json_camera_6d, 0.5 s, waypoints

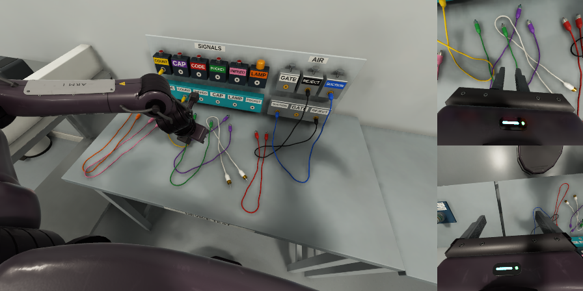R 442 35 228, 0 62 79, -97 -19 15, 110. L -73 -36 651, 19 16 97, 88 40 -24, 23. Base. Head 14 52. Camera 583, 0 -61 -79
{"right": {"position": [0.442, 0.035, 0.228], "rotation": [-0.242, 0.764, -0.598, -0.970, -0.191, 0.148], "gripper": 0.110}, "left": {"position": [-0.073, -0.036, 0.651], "rotation": [0.425, -0.903, 0.065, 0.884, 0.399, -0.244], "gripper": 0.023}, "base": [0.000, 0.000, 0.000], "head": [0.244, 0.906]}

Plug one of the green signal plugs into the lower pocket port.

{"right": {"position": [0.443, 0.035, 0.228], "rotation": [-0.242, 0.764, -0.598, -0.970, -0.192, 0.147], "gripper": 0.110}, "left": {"position": [-0.045, -0.091, 0.713], "rotation": [0.128, -0.991, -0.040, 0.985, 0.132, -0.111], "gripper": 0.023}, "base": [0.000, 0.000, 0.000], "head": [0.243, 0.906]}
